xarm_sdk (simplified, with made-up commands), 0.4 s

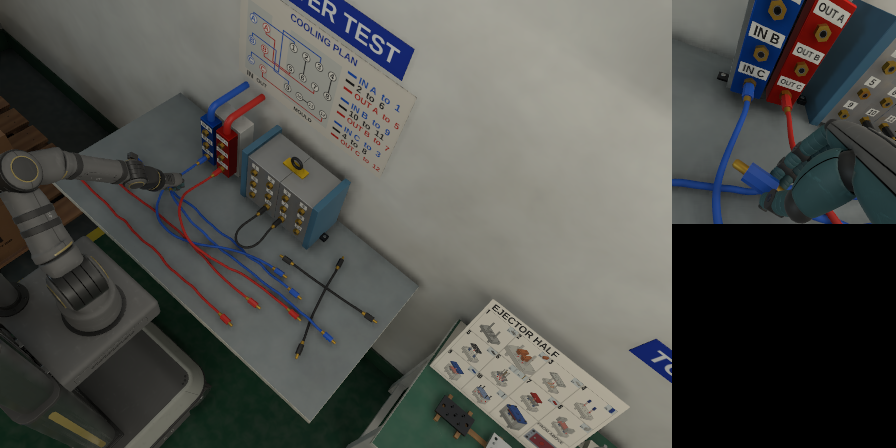R 459 179 83, 9 27 -96, 86 -50 -6, 10, tips 11 24 105, 15 48 106, 4 45 106. Base. Camera -60 -570 1392, 50 19 -84, 61 -77 19
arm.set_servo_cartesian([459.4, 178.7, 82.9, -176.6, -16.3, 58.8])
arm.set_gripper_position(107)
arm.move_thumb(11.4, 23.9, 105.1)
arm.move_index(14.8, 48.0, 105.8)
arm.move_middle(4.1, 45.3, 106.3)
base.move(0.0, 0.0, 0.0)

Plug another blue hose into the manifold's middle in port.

arm.set_servo_cartesian([481.5, 190.4, 102.7, -173.0, -16.5, 37.3])
arm.set_gripper_position(0)
arm.move_thumb(14.9, 49.1, 95.6)
arm.move_index(16.6, 31.3, 98.2)
arm.move_middle(3.9, 35.9, 101.5)
